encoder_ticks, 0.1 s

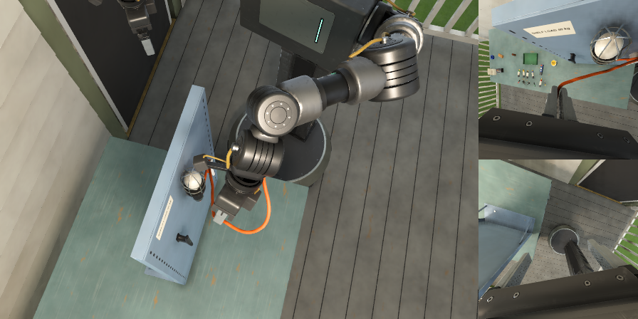R joints 157 35 -131 119 -73 49 -157, 399 -302 1355, -5 -1 -100, -68 -74 4, 110. L joints 132 7 -127 62 -58 33 66, 711 135 1390, 45 -12 -89, -89 -11 -44, 6. Torso joints 875. Camera 861 270 2233, -31 -19 -93, -53 85 0
3829,2450,563,3399,1220,2606,261,110,3549,2130,603,2755,1386,2420,2802,6,875

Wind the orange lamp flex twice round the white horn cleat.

3826,2447,562,3397,1221,2605,261,110,3461,2149,613,2707,1422,2358,2769,0,876
